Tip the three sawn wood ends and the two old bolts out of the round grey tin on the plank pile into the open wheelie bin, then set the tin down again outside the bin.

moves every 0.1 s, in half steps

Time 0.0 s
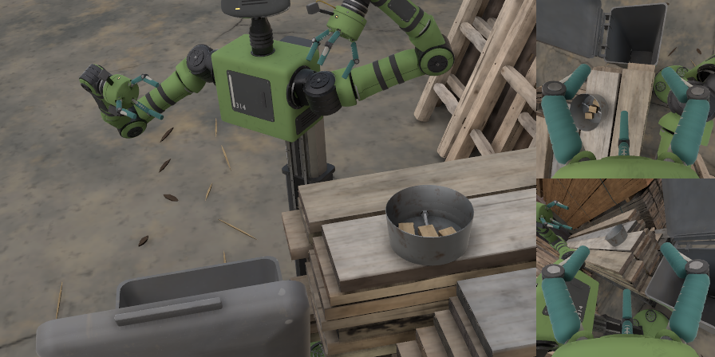C534 R404710650577511437436501423102e366760726 L515688638447575461438497579102e588700667

hold
L505506487499494503500
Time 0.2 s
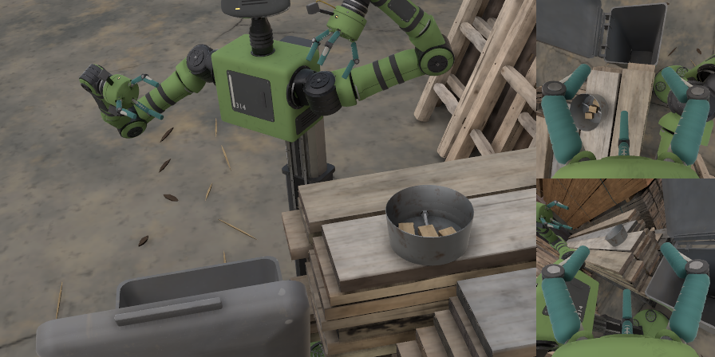C534 R404710650577511437436501423102e366760726 L515688638447575461438496579102e588700667

L513514467498486505496
L523524442498474510500
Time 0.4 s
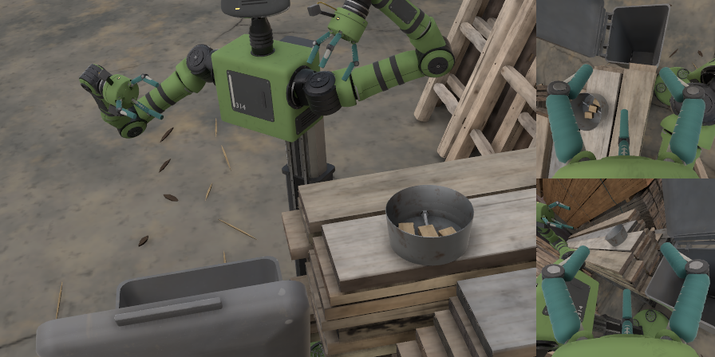C534 R404710650577511437436501423102e366760726 L516689635447574459435496576098e588701667

L532534420498464514500
L536540406500456518500
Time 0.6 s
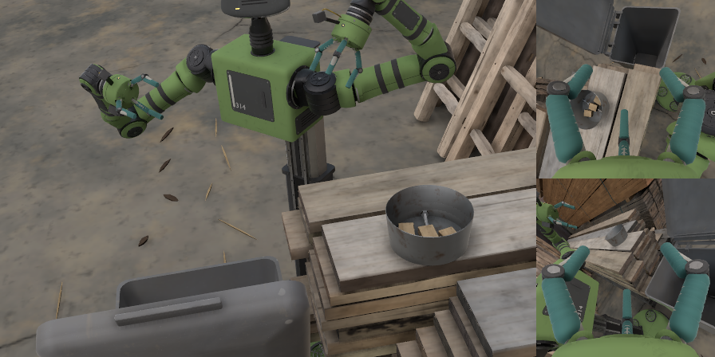C534 R404710650577511437436501423102e366760726 L519691629448572454428493570098e589705666

L538546401498452519496
L538546401498450519500
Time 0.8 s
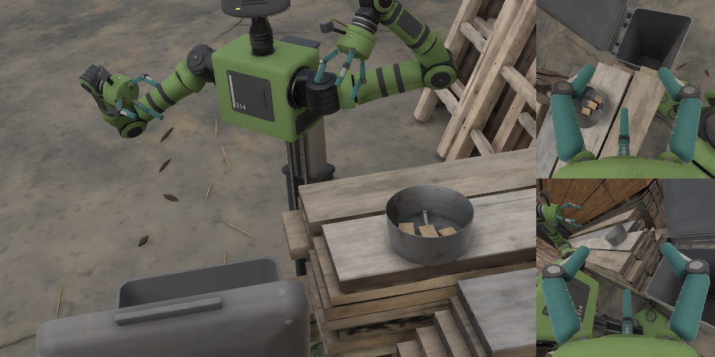C534 R404710650577512437436501423102e366760726 L522695621451569447421489560094e590709666

L537546404498450519500
L537544408498450519497
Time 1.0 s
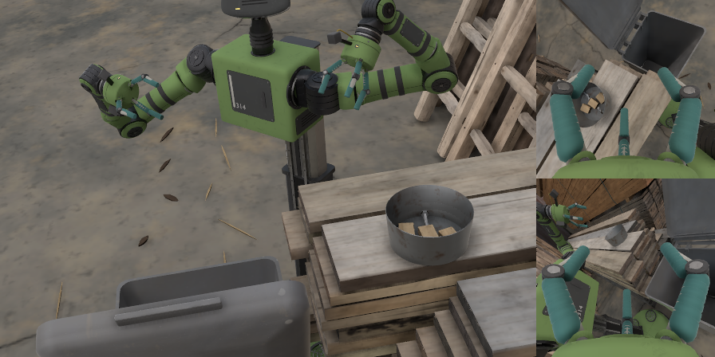C534 R404710650577512437436501423102e366760726 L524698613455567441414485549092e591713667

L538546410498450519495
L538546414497450517500
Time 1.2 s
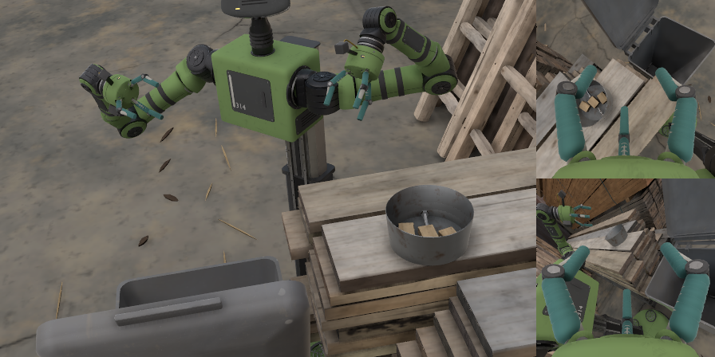C534 R404710650577512437436501423102e366760726 L527702606460564435409481537089e591715669

L537546417497448517500
L535544422495448518500
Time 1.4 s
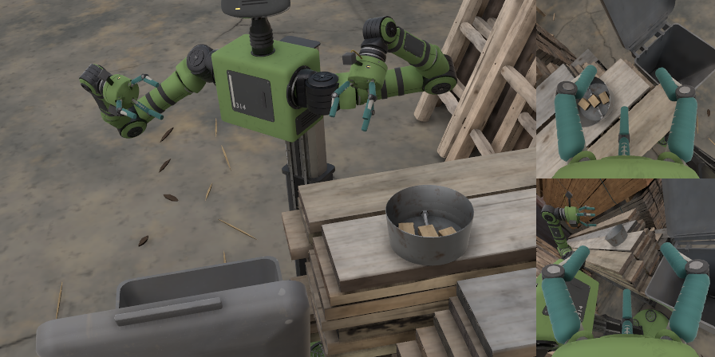C534 R404710650577512437436501423102e366760726 L530705600466562430406476525089e591716671

L533544426496448520495
L532544429496450520500
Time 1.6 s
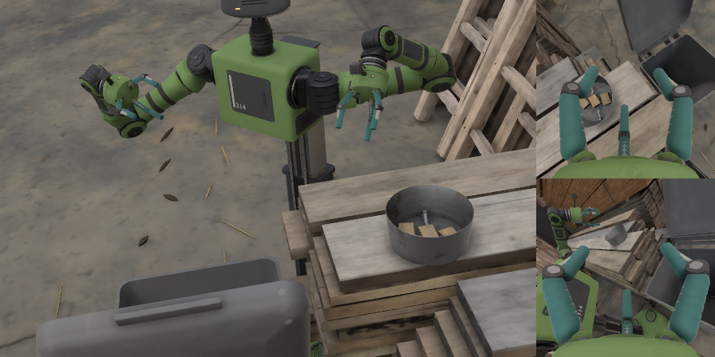C534 R404710650577511437436501423102e366760726 L532709594473560425405472512084e591716673

L529544432496450520500
L531544436498450519500
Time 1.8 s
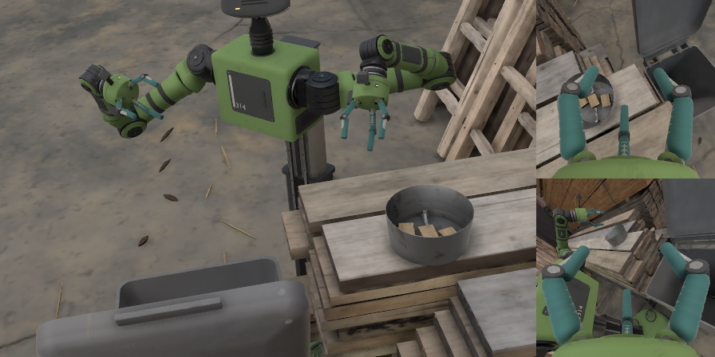C534 R404710650577511437436501423102e366760726 L535712588480558421406467499084e591715674

L528544439498450519495
L527542442498450519500
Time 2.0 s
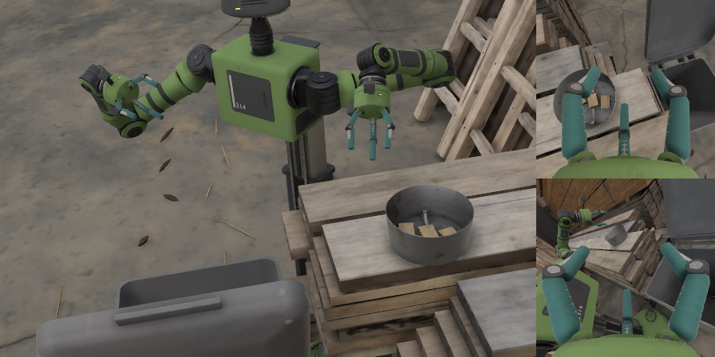C534 R404710650577511437436501423102e366760726 L537716584488557419408462487079e591713673

L523542446496450520500
L523542451496450520500
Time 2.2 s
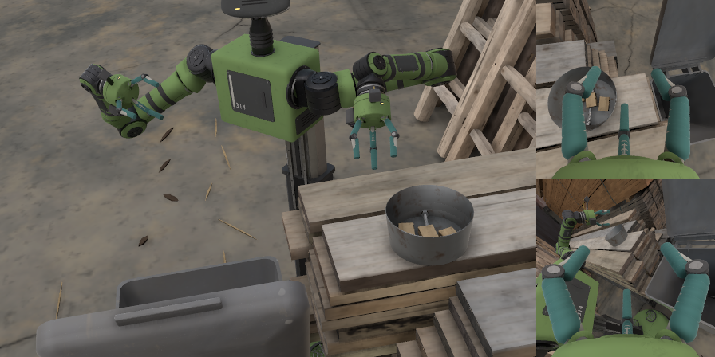C534 R404710650577511437436501423102e366760726 L539719579496556417413457475079e590711671

L523542455496450520495
L522542458498450519500
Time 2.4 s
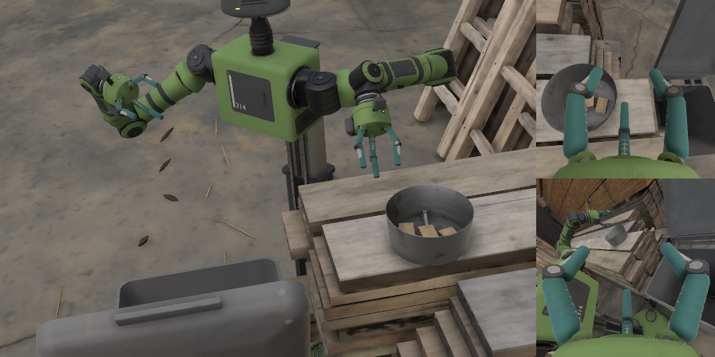C534 R404710650577511437436501423102e366760726 L541722576504556417420452464074e590710668

L519542462498450519500
L519542466498450519500
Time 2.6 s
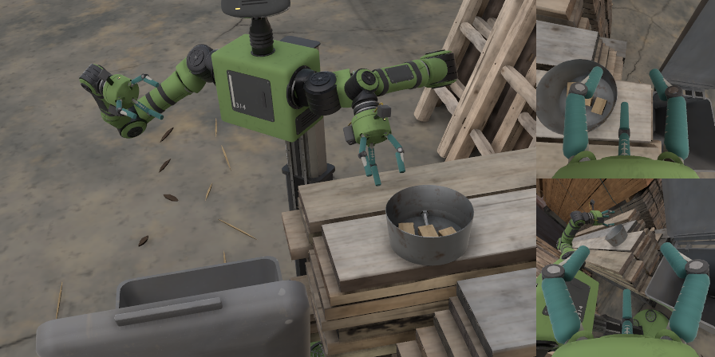C534 R404710650577511437436501423102e366760726 L542726573512556418428448454074e589709663

L518542469496450520496
L515542472496450520500
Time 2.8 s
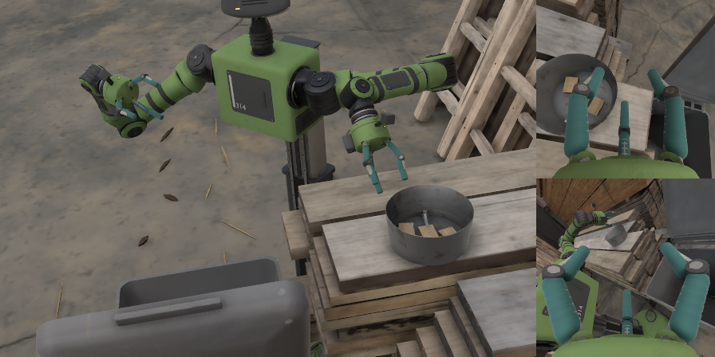C534 R404710650577511437436501423102e366760726 L544729570520556420437444445070e589708658

L515542477496450520500
L513542480498450519497
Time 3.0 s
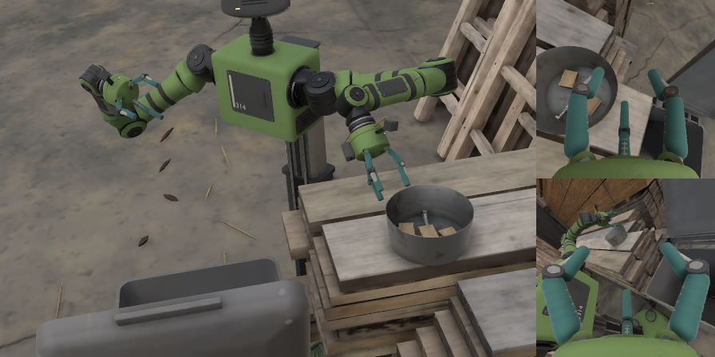C534 R404710650577511437436501423102e366760726 L545732568528557422448441438067e587708652

L512540483498452519496
L507536488499456516500
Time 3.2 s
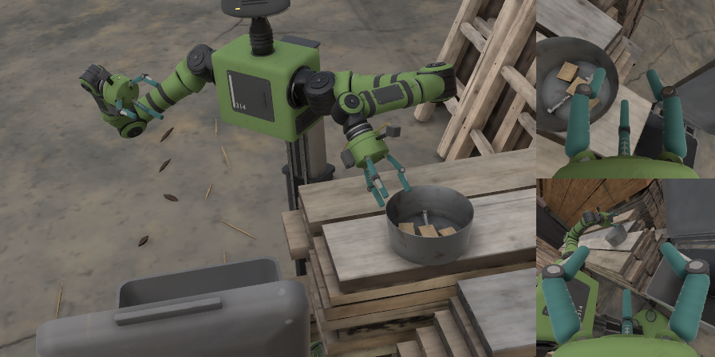C534 R404710650577511437436501423102e366760726 L546736567535558426460438432066e586709646

L507530492498464514500
L504520496498474510500
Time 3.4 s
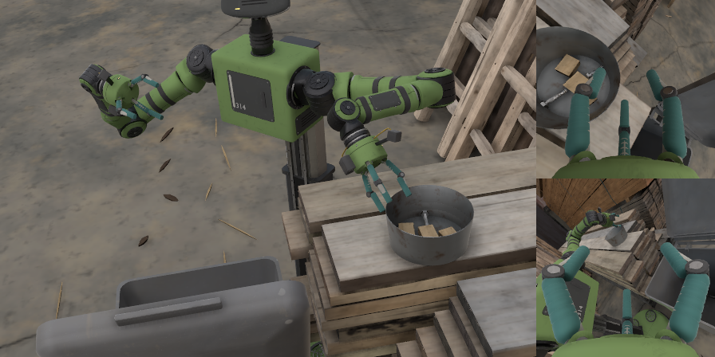C534 R404710650577512437436501423102e366760726 L546738566540559430469437429066e584710642

hold
hold
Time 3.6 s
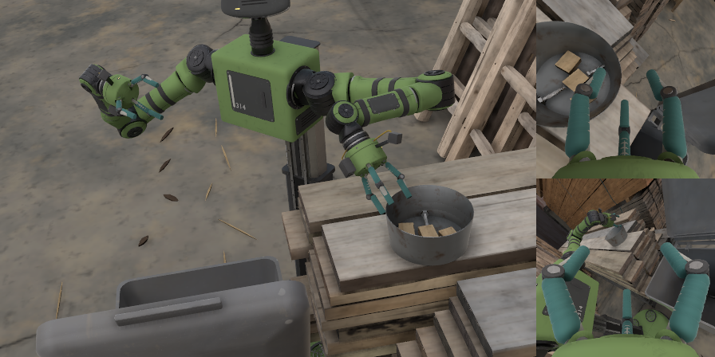C534 R404710650577512437436501423102e366760726 L546739566542560431473436428066e583711640

hold
hold
L503526496500500500522
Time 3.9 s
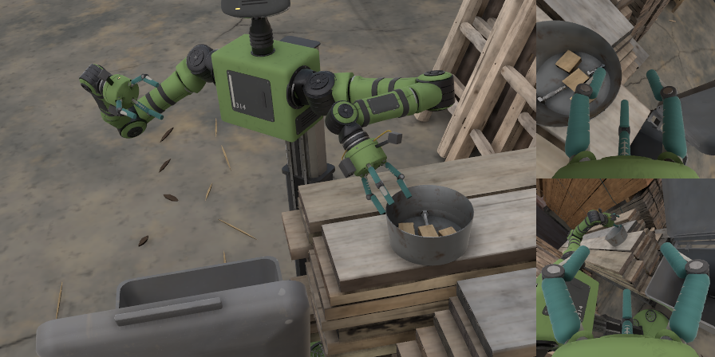C534 R404710650577511437436501423102e366760726 L546739566542560431473436428066e583711639

L505552491500500500507
L509576487
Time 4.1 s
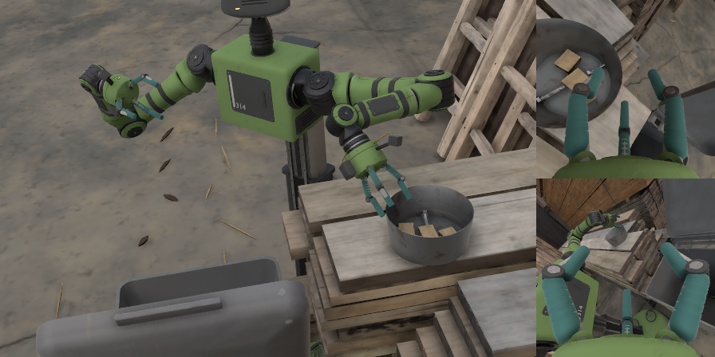C534 R404710650577511437436501423102e366760726 L547742566542560431474436428073e583711640

L511586486500500500493
L509586487
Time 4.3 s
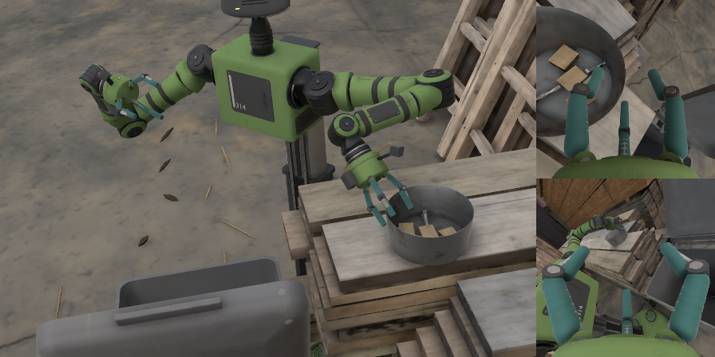C534 R404710650577511437436501423102e366760726 L547748565542559431474436428066e583711640

L506582490
L503568492
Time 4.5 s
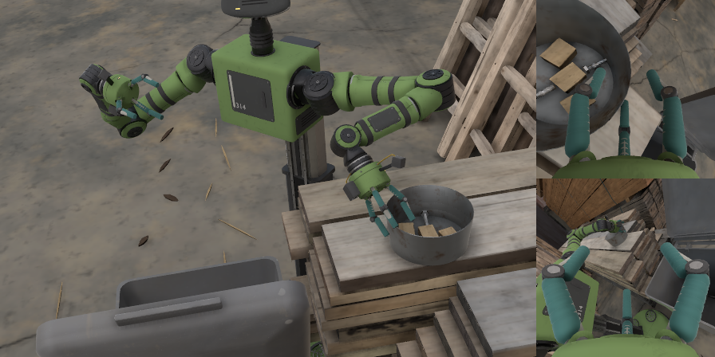C534 R404710650577511437436501423102e366760726 L548755564542559431474436428066e583711639

L502554495
L501534497
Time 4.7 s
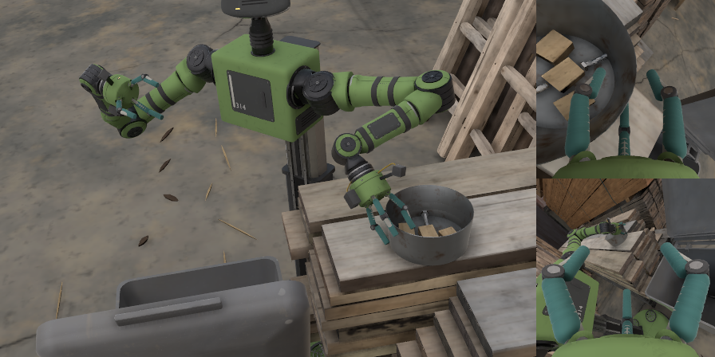C534 R404710650577511437436501423102e366760726 L548760563542559431473436428066e583711638

hold
hold
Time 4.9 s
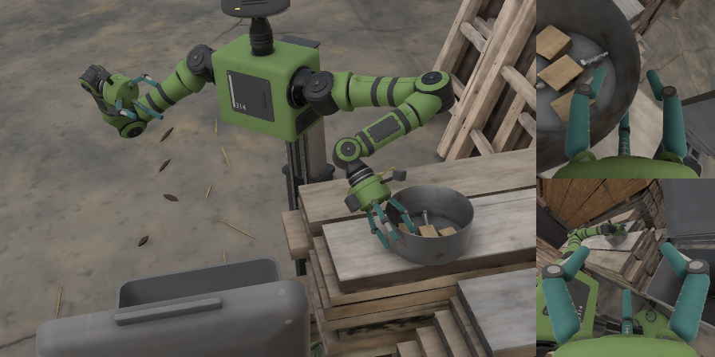C534 R404710650577511437436501423102e366760726 L548762563542559431474436428066e582711638

L500502500500500500460
L500500500502500499460
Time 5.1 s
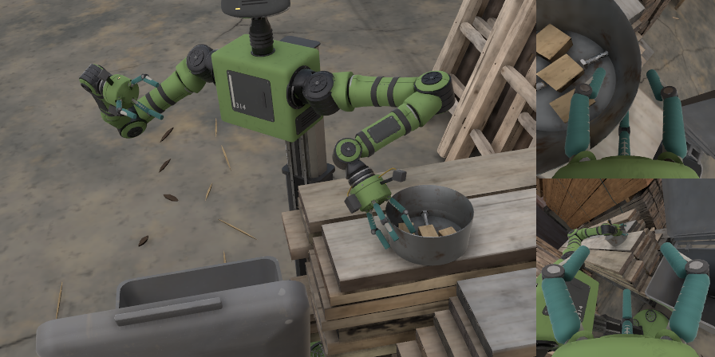C534 R404710650577511437436501423102e366760726 L548762563542559431474436428066e582711637

L500500500502500499460
L500500500500500500460
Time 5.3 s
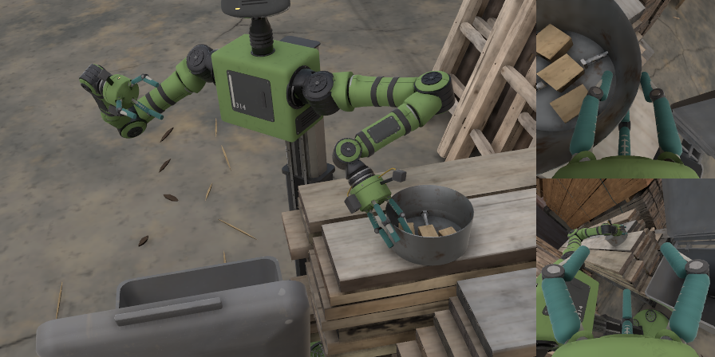C534 R404710650577511437436501423102e366760726 L548762563542560432473436428033e582711637

L500500500500500500467
hold
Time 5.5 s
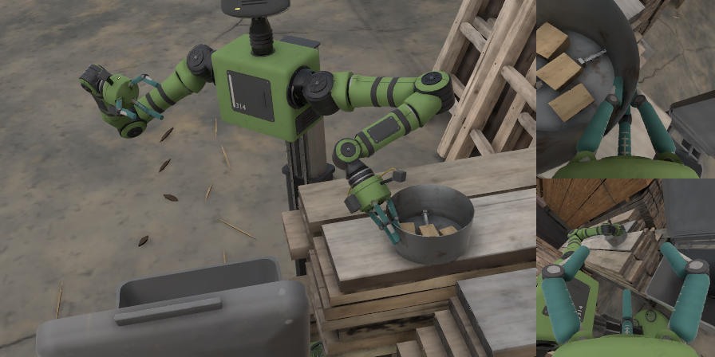C534 R404710650577511437436501423102e366760726 L548762563542560432474436428009e582711637

hold
L500498500500500500500
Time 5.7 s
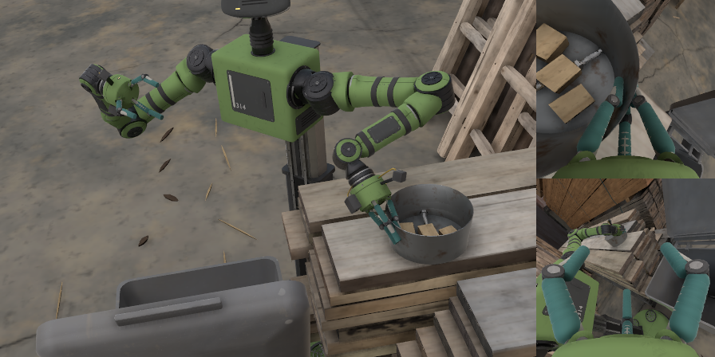C534 R404710650577511437436501423102e366760726 L548762563542560432473436428009e582711637

hold
L500488500
L500476500
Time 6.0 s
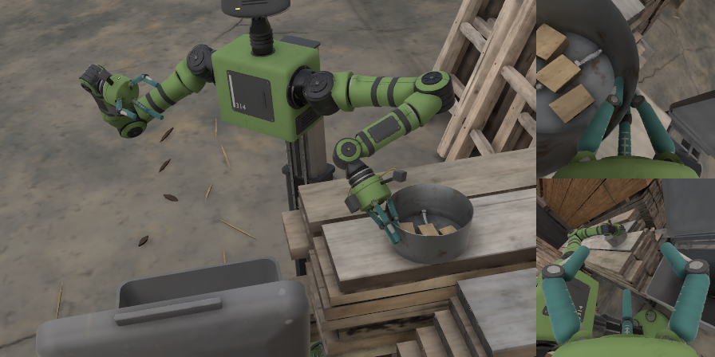C534 R404710650577512437436501423102e366760726 L548761563542560432474436428009e582711638

L500458500
L501446502
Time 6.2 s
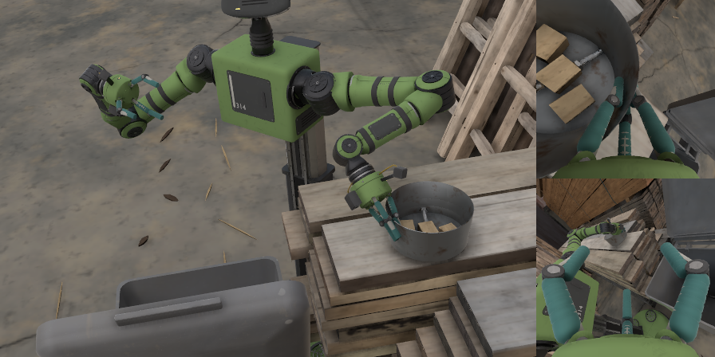C534 R404710650577512437436501423102e366760726 L548758563541560432474436428008e583711638

L499442503
L499448503
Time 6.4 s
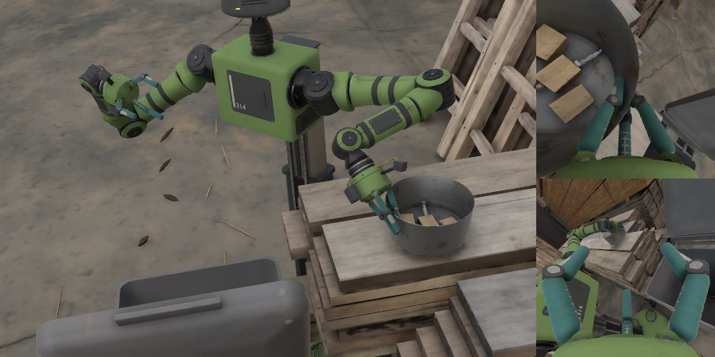C534 R404710650577511437436501423102e366760726 L548754563541560432474436428008e583711639

L500464500
L500480500
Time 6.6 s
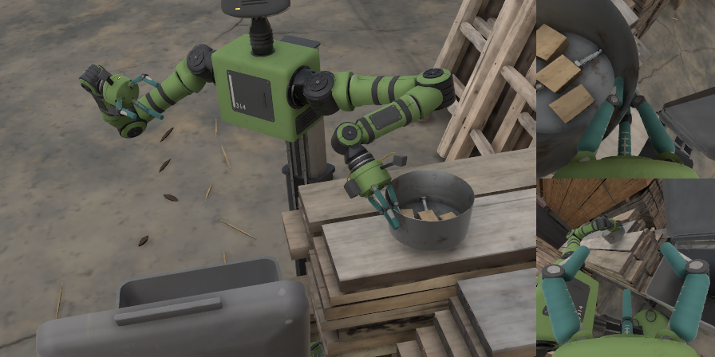C534 R404710650577511437436501423102e366760726 L548751563541560432474436428008e583710640

hold
L501496502501500497500
hold
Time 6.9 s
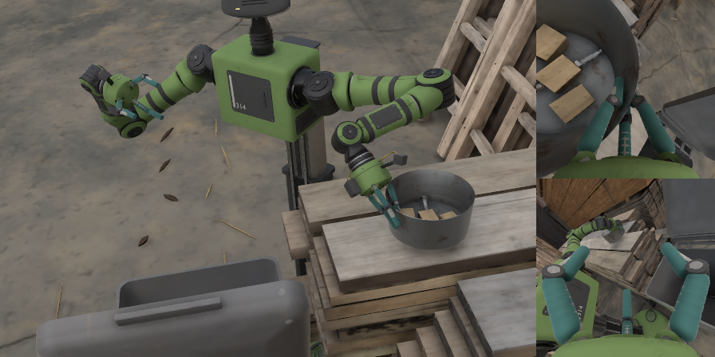C534 R404710650577512437436501423102e366760726 L548751563541560432474436428008e583710640

hold
L485498496501510497500
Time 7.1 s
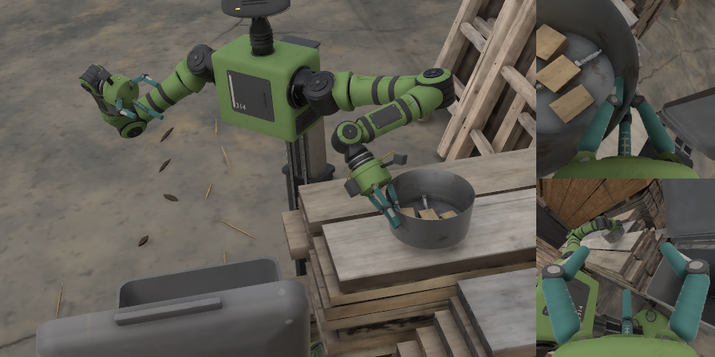C534 R404710650577511437436501423102e366760726 L548750563542560432474436428008e583710640

L470498488501522497500e503506501
L451496482501536497500
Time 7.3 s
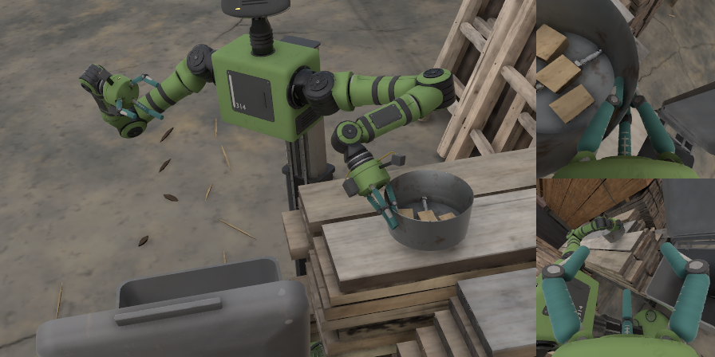C534 R404710650577512437436501423102e366760726 L546750562537560429469436430008e583710640

L437494480501544497500
L428494480502548499500
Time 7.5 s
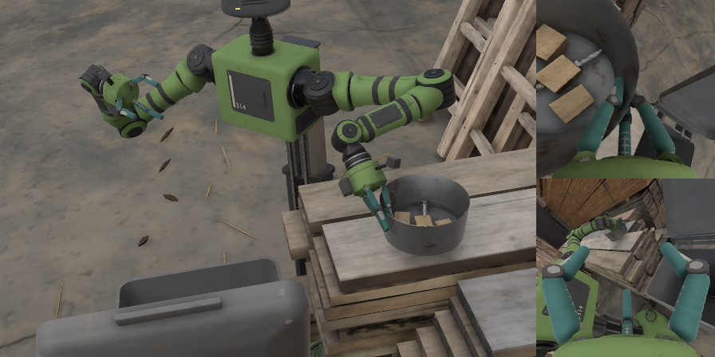C534 R404710650577512437436501423102e366760726 L541750560529560425461436434008e584711640

L420494483502550499500
L414494484500552500500
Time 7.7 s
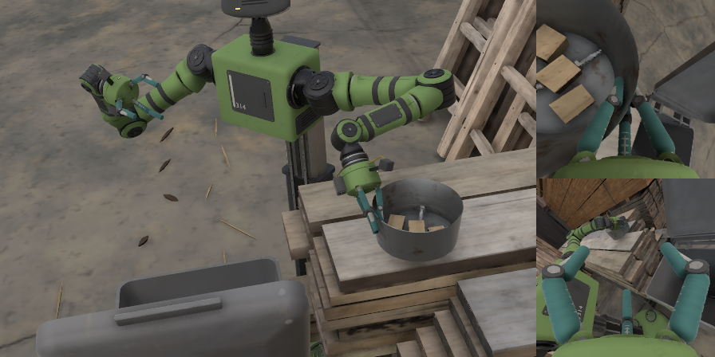C534 R404710650577512437436501423102e366760726 L535750559518560422452436439008e584711640

L412494488499552498500
L406494491499552498500
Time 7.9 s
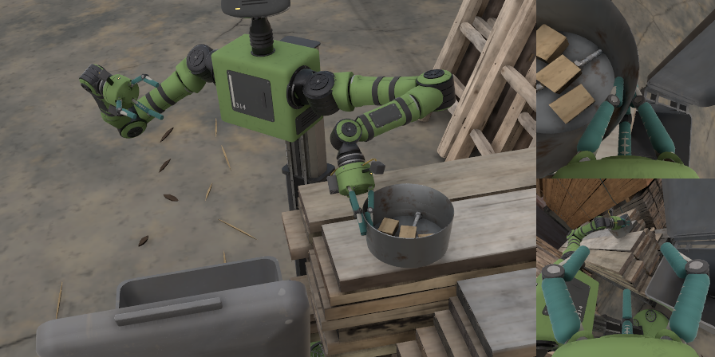C534 R404710650577512437436501423102e366760726 L528750557507560420444436447008e584711640

L401494493501552497500
L397496495501550497500
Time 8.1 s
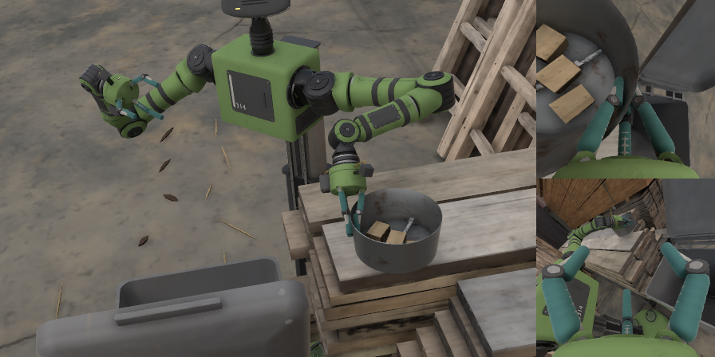C534 R404710650577512437436501423102e366760726 L520749557496560420437436455008e583712639

L394496499499550498500
L389498501500550500500
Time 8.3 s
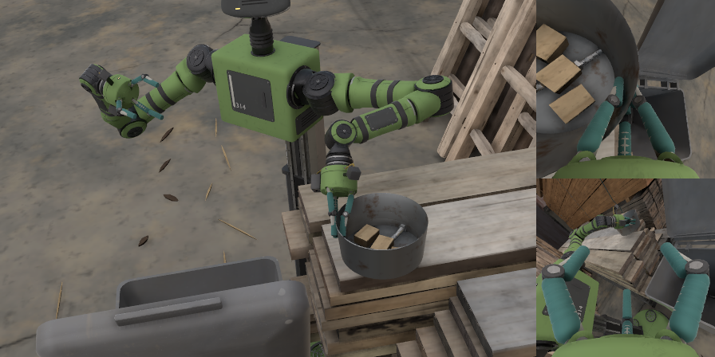C534 R404710650577512437436501423102e366760726 L512749556485560422432436464008e582713636

L386498505500552500500
L381500507500552500500
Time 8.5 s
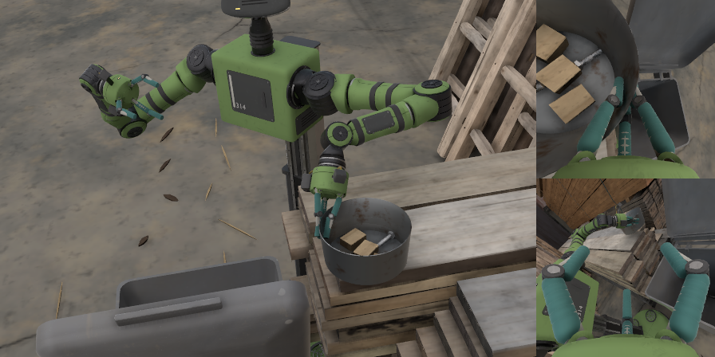C534 R404710650577512437436501423102e366760726 L503749557474561425428436474008e580714633

L377500509499552498500
L374502511497550499500
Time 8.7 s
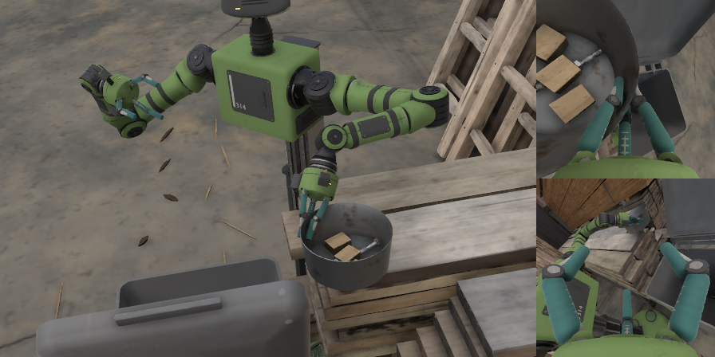C534 R404710650577512437436501423102e366760726 L493750557464561429425436484008e578716629

L371502514495550503500
L369502515494550505500
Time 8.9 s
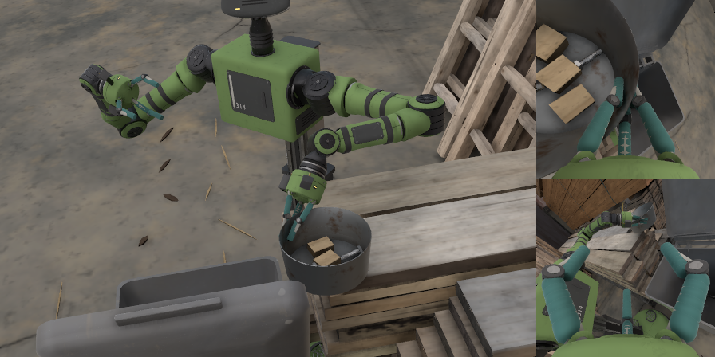C534 R404710650577512437436501423102e366760726 L483750558454560434424436495008e575719624

L368504518492550511500
L369504520491548513500
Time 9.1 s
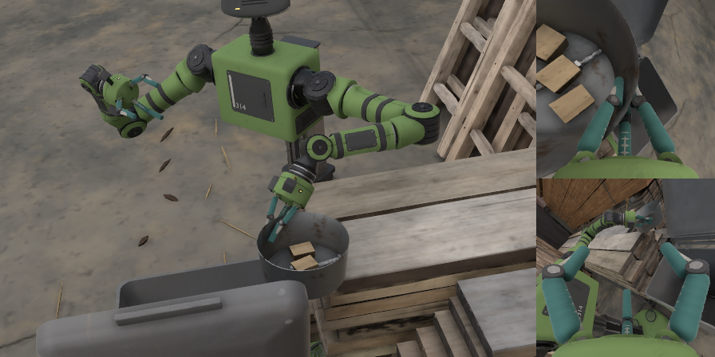C534 R404710650577512437436501423102e366760726 L473750559443557440426433507008e571722620

L370506522491546518500
L369508524494542523500
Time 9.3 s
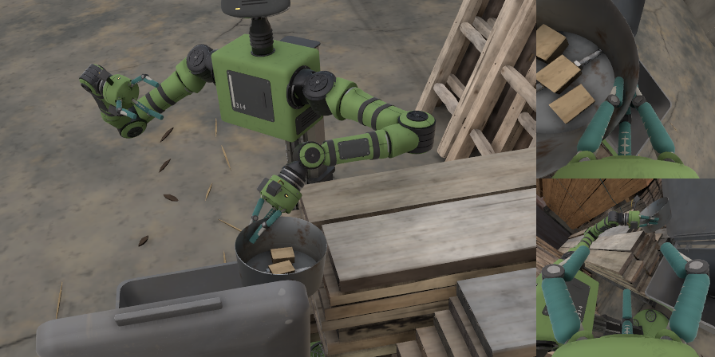C534 R404710650577512437436501423102e366760726 L463751561434553447431430517008e567725616

L369510524496540529500
L372510525501536533500e442542459
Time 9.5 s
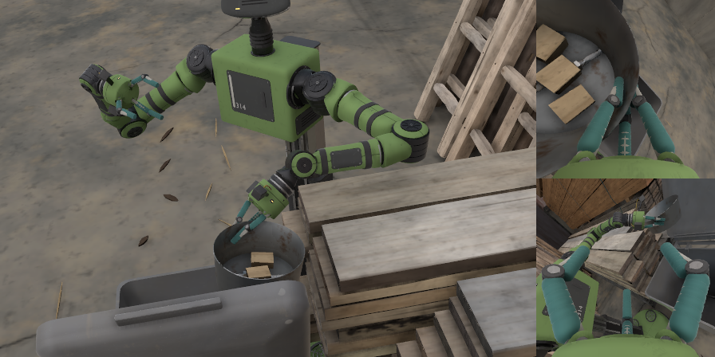C534 R404710650577512437436501423102e366760726 L452752563424547455439425525008e563729612

L378512524507532537500e439542463
L385512525514526538500e437544467
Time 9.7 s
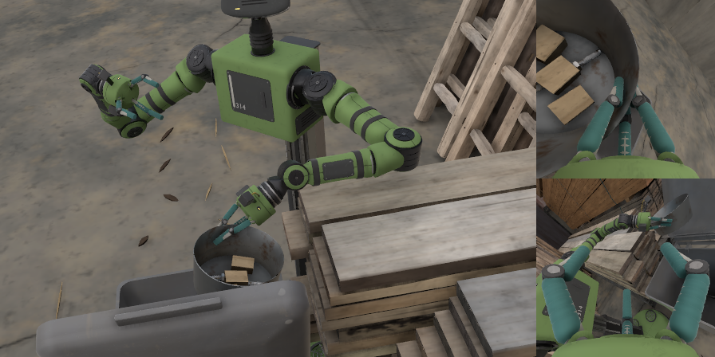C534 R404710650577512437436501423102e366760726 L443753565416540463449419528008e558732609

L390514525519522539500e436544469
L396518524526518539500e432540471
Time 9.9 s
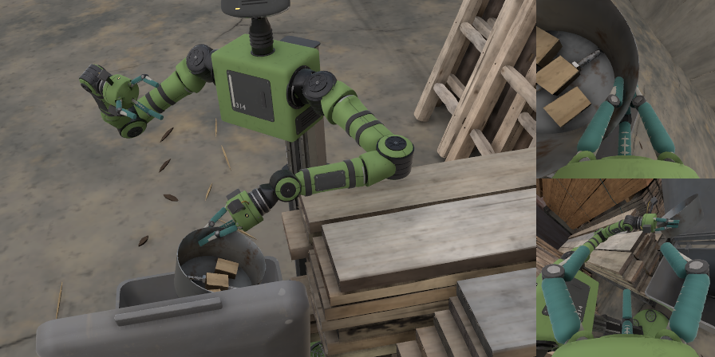C534 R404710650577512437436501423102e366760726 L434754567410533471460412526008e553736607

L401518522529516537500e431536474
L407518519534512532500e430532476
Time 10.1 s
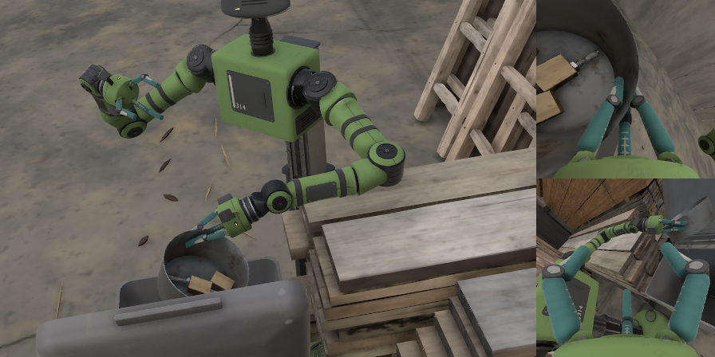C534 R404710650577512437436501423102e366760726 L426756569406526477470407519008e547739604

L418518518539508530500e433534482
L443514510547500524500e453528490
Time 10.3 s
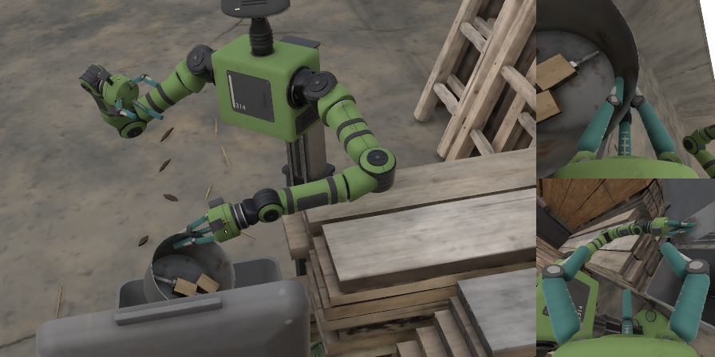C534 R404710650577512437436501423102e366760726 L419757570404520482478403510008e542741603

L470508506558494518500e472512494
L491502500572486516500e489500496
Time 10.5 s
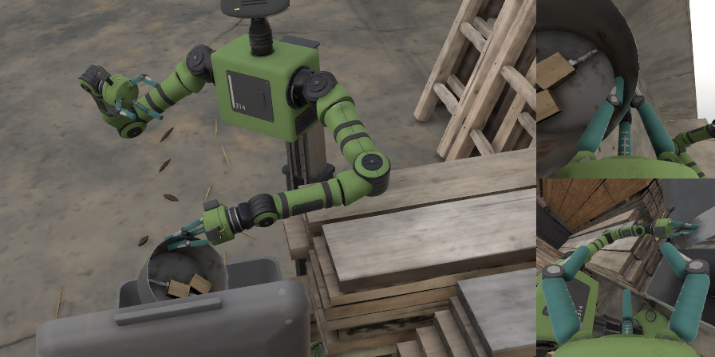C534 R404710650577511437436501423102e366760726 L417758570403519484482402493008e539743602

L500500500586484516500e497484495
L502498499594482518500
